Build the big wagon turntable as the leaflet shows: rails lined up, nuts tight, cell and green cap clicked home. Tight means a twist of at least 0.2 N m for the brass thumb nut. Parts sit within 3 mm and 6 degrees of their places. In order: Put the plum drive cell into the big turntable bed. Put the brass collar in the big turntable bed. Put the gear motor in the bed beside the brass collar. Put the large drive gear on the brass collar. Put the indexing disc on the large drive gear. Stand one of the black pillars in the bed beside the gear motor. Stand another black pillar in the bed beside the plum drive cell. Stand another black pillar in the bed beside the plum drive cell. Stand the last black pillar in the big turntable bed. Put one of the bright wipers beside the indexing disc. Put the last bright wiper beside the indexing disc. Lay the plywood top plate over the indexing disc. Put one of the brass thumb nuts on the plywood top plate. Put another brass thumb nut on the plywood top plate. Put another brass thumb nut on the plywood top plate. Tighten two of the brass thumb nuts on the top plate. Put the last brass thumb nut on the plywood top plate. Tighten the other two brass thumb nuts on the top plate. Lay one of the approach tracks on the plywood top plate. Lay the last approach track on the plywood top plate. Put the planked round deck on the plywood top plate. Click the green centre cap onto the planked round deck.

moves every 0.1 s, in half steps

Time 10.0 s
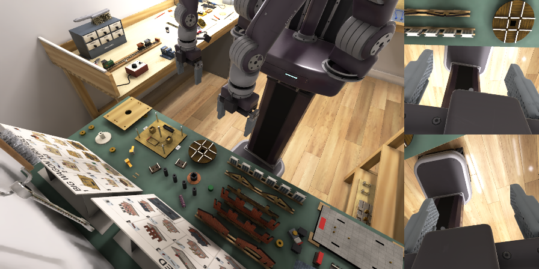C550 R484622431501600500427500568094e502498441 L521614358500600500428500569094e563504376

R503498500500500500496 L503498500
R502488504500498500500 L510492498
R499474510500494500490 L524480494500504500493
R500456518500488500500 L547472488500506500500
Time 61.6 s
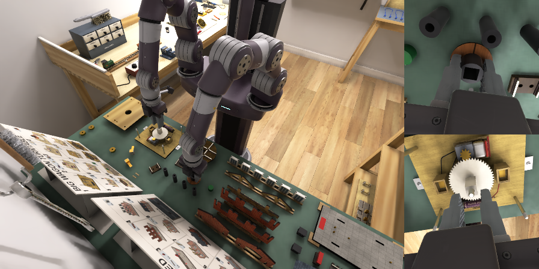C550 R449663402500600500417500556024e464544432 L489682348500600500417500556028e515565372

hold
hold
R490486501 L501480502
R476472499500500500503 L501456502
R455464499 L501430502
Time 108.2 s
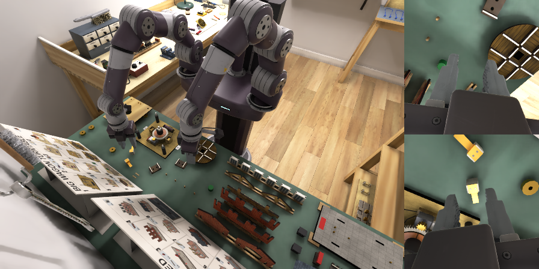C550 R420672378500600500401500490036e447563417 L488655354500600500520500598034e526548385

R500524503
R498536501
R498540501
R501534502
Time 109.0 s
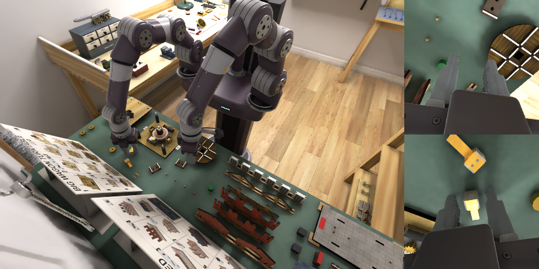C550 R420682378500600500401500490036e444570414 L488655354500600500520500598034e526548385

R501498502500500500472
hold
hold
hold
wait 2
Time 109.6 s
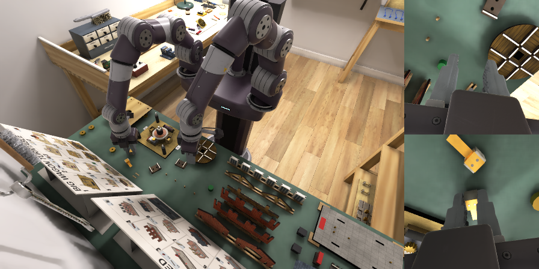C550 R420682379500600500401500490017e444570414 L488655354500600500520500598034e526548385

R503478500
R506456500500498500500
R516434500500492500500
R531426497500486500500
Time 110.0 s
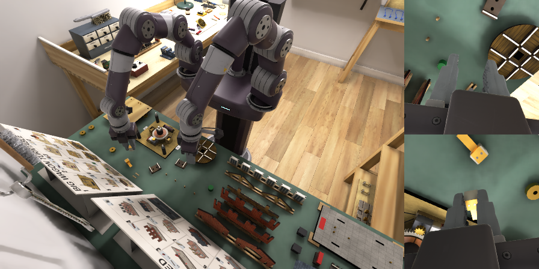C550 R422672378500600499401500486017e447564416 L488655354500600500520500598034e526548385

R560434491501472502500
R588454489500456500500
R602476500502444499500
R605490516502440499500
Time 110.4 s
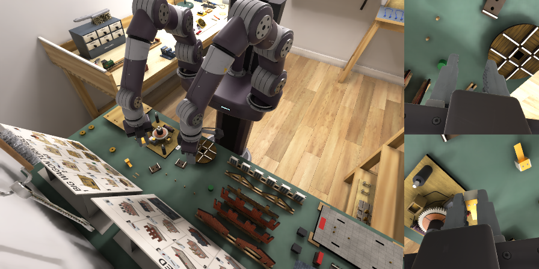C550 R440664378499600500411499454017e458555419 L489655354500600500520500598034e525548385

R597498541502438499500
R584502563500440497500
R569510570500448497500
R554518564502458499500
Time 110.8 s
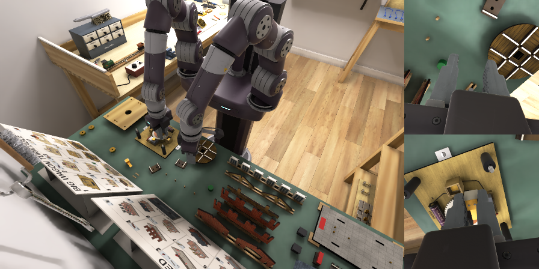C550 R456666390500600499436499423017e467549425 L489655354500600500520500598034e525548385

R534526544502472499500
R518530521500486500500
R508520509
hold
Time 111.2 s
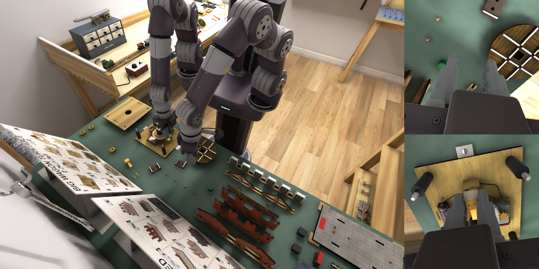C550 R460671394500600500444500417017e468551424 L488655354500600500520500598034e525549385

R503498503500500500500
hold
R501500502
R498506501
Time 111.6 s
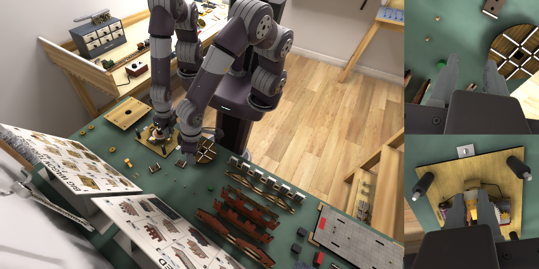C550 R460671394500600500444500417017e469551424 L488655354500600500520500598034e525548385

R496512501503500500500
R497512503
R500510503
R501508502
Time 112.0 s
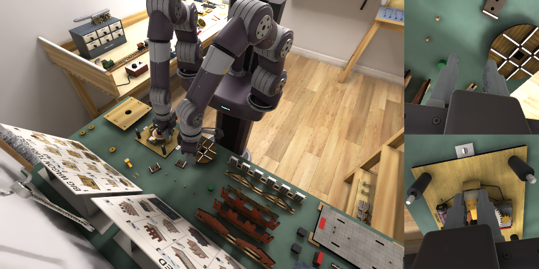C550 R459674395500600501444501417017e468553422 L488655354500600500520500598034e525548385

R501506502
R501506502
R501506502
R501508502
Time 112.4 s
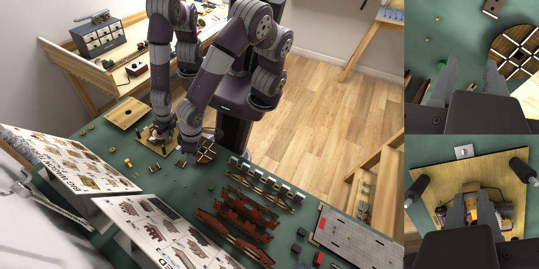C550 R459675395500600501444501417017e467554421 L488655354500600500520500598034e525548385

R501506502
R501506502
hold
hold
R501502502500500500510
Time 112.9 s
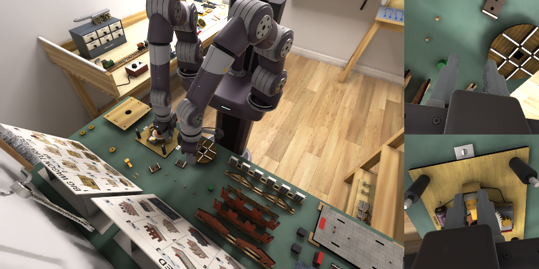C550 R459675395500600501444501417017e467554421 L489655354500600500520500598034e525549385

R501500502
hold
R500494500
R500478500
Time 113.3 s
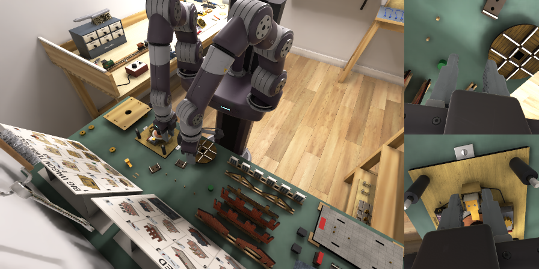C550 R459675395500600501444501417027e467554421 L488655354500600500520500598034e526549385

R495464497500502500500
R474460485500504500500
R451466470500508500503
R433480454500512500500
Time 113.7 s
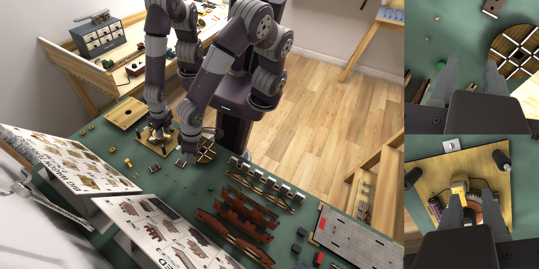C550 R454668391500600501442501419028e466551424 L489655354500600500520500598034e525548385

R422492448500514500504
R417498444498514501500
R414500444498514501500
R417500444498514501500
